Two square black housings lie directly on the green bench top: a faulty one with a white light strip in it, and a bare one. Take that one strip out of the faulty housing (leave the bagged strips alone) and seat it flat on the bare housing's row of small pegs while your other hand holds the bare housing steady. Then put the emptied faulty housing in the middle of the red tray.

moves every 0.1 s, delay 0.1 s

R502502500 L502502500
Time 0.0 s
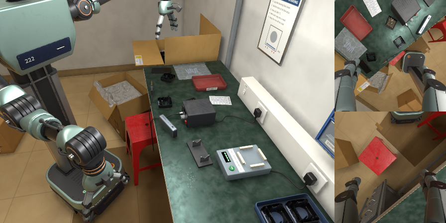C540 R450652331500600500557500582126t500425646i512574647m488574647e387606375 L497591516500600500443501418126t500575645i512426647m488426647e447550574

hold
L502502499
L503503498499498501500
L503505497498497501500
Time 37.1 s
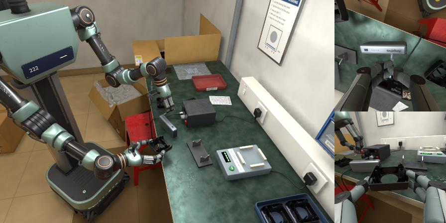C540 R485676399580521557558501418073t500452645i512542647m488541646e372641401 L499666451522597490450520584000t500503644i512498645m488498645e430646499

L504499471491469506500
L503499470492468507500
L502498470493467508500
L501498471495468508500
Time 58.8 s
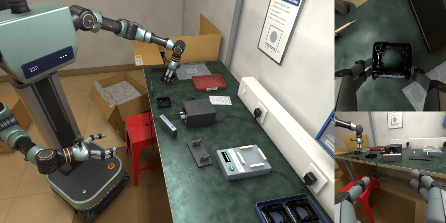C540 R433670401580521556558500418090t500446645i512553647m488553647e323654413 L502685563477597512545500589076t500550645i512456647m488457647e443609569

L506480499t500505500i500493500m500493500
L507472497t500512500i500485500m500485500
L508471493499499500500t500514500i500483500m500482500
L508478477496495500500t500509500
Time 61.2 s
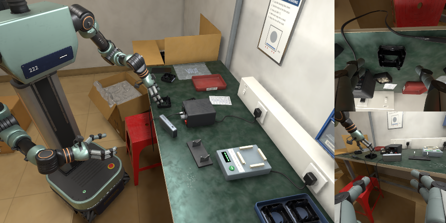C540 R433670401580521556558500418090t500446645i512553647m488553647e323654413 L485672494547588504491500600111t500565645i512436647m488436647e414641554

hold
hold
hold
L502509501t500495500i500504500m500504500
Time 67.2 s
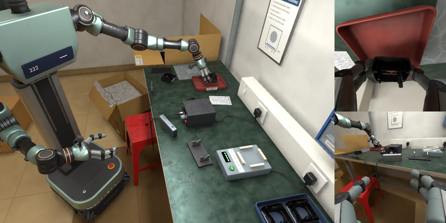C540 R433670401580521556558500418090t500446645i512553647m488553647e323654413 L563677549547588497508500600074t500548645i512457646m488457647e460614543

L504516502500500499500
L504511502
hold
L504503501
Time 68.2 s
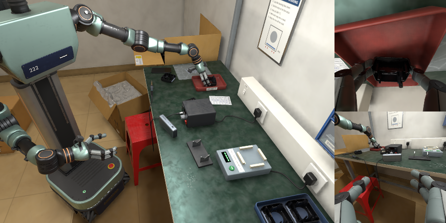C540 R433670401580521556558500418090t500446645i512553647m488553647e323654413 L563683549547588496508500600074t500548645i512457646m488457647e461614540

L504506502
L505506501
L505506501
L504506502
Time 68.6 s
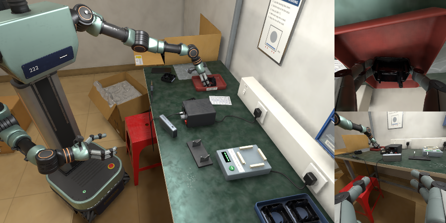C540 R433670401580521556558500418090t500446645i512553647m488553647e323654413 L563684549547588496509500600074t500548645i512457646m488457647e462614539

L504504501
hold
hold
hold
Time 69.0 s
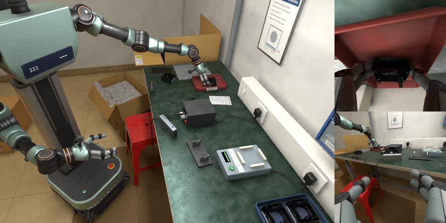C540 R433670401580521556558500418090t500446645i512553647m488553647e323654413 L563684549547588496508500600074t500548645i512457646m488457647e462614539

hold
hold
hold
hold
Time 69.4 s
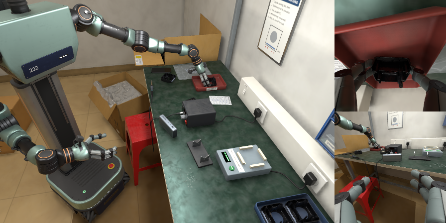C540 R433670401580521556558500418090t500446645i512553647m488553647e323654413 L563684549547588496508500600074t500548645i512457646m488457647e462614539

L504504502t500488500i500509500m500509500
L504505502t500497500i500502500m500502500
L504504502t500501500i500499500m500499500
L504502502t500502500i500498500m500498500
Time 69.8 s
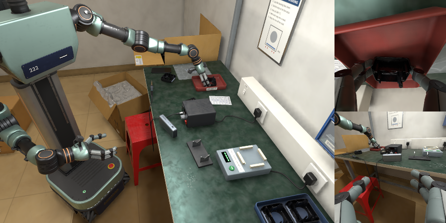C540 R433670401580521556558500418090t500446645i512553647m488553647e323654413 L563684549547588496508500600075t500549645i512456647m488456647e462614539

L503494502t500503500i500497500m500497500
L502485502t500505500i500493500m500493500
L500479502t500506500i500492500m500492500
L498476501t500503500
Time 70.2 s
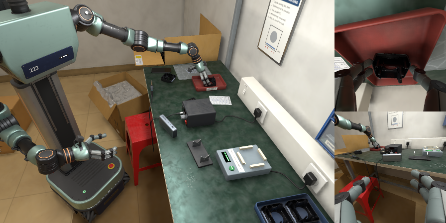C540 R433670401580521556558500418090t500446645i512553647m488553647e323654413 L563682549547588496508500600080t500551645i512454647m488454647e459615543

L496473501
L495471502t500499500
L493467502
L491467502
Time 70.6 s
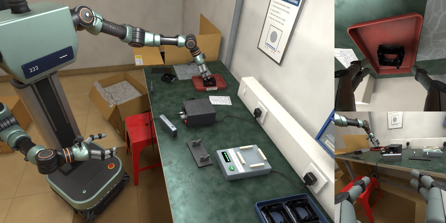C540 R433670401580521556558500418090t500446645i512553647m488553647e323654413 L560668550548588496508500600091t500555645i512447647m488447647e455613553

L493473501
L496481501
L500492500
hold
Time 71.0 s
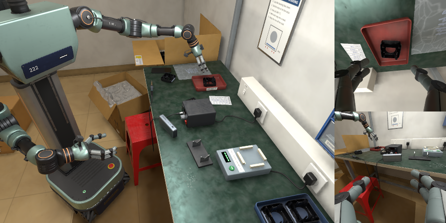C540 R433670401580521556558500418090t500446645i512553647m488553647e323654413 L555655550548588496508500600091t500555645i512447647m488447647e451604564

hold
hold
hold
hold
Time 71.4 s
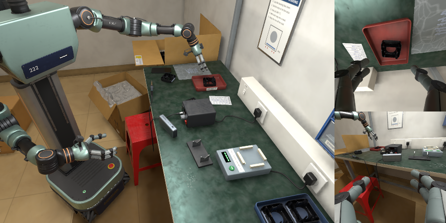C540 R433670401580521556558500418090t500446645i512553647m488553647e323654413 L555654550547588496509500600091t500555645i512447647m488447647e451604564

hold
L503502502
hold
L504502501
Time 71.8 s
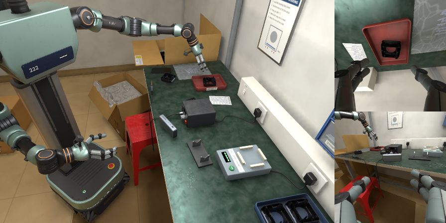C540 R433670401580521556558500418090t500446645i512553647m488553647e323654413 L555654550547588496509500600091t500555645i512447647m488447647e451603564

hold
hold
hold
hold
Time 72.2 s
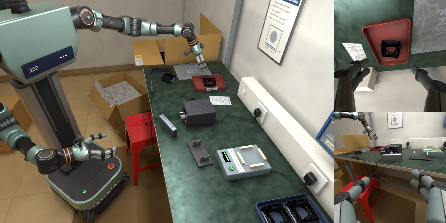C540 R433670401580521556558500418090t500446645i512553647m488553647e323654413 L555654550547588496509500600091t500555645i512447647m488447647e451603564

hold
hold
hold
hold
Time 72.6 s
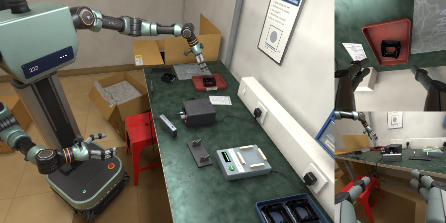C540 R433670401580521556558500418090t500446645i512553647m488553647e323654413 L555654550547588496509500600091t500555645i512447647m488447647e451603564

hold
hold
hold
hold
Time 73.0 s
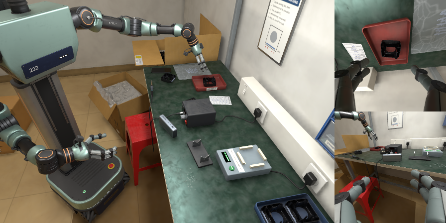C540 R433670401580521556558500418090t500446645i512553647m488553647e323654413 L555654550547588496509500600091t500555645i512447647m488447647e451603564

hold
hold
hold
hold
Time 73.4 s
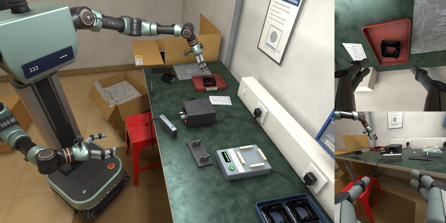C540 R433670401580521556558500418090t500446645i512553647m488553647e323654413 L555654550547588496509500600091t500555645i512447647m488447647e451603564

hold
hold
hold
hold
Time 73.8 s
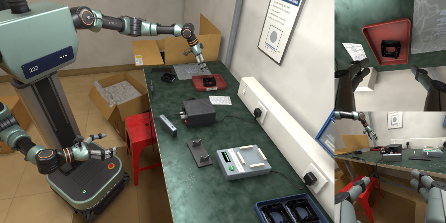C540 R433670401580521556558500418090t500446645i512553647m488553647e323654413 L555654550547588496509500600091t500555645i512447647m488447647e451603564

hold
hold
hold
hold
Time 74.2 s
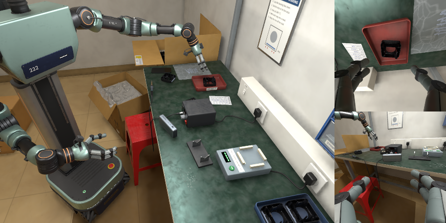C540 R433670401580521556558500418090t500446645i512553647m488553647e323654413 L555654550547588496509500600091t500555645i512447647m488447647e451603564

done
